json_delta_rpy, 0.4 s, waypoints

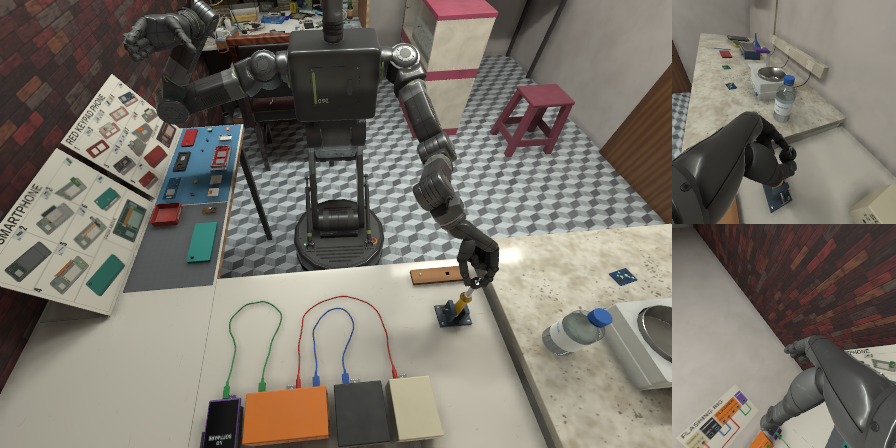R 309 -384 515, 94 32 -13, 34 -90 26, 96, tips 15 -12 123, 21 106 124, 4 106 125, -13 107 122, -28 104 102. L 736 288 173, 71 -8 -70, -10 -99 1, 10, tips 16 -29 124, 15 -65 125, 7 -43 68, -10 -41 60, -22 -40 55. Base. Camera 1042 -23 798, -61 1 -79, 4 100 -2

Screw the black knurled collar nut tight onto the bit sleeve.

{"right": {"position": {"x": -0.2, "y": 0.2, "z": 0.1}, "rotation": {"roll": 0.0, "pitch": -0.1, "yaw": 0.0}}, "left": {"position": {"x": 0.7, "y": 0.2, "z": -3.3}, "rotation": {"roll": -1.4, "pitch": -12.6, "yaw": 0.2}, "grip": 0.00, "thumb": {"thumb_x": 0.1, "thumb_y": -5.3, "thumb_z": -1.1}, "index": {"index_x": 1.2, "index_y": 5.4, "index_z": -0.4}, "middle": {"middle_x": -0.1, "middle_y": -0.1, "middle_z": -0.7}, "ring": {"ring_x": -0.1, "ring_y": 0.0, "ring_z": 0.0}, "little": {"little_x": 0.2, "little_y": 0.0, "little_z": 0.1}}, "base": {"forward": 0.1, "left": 0.0, "turn_left": 0.0}}
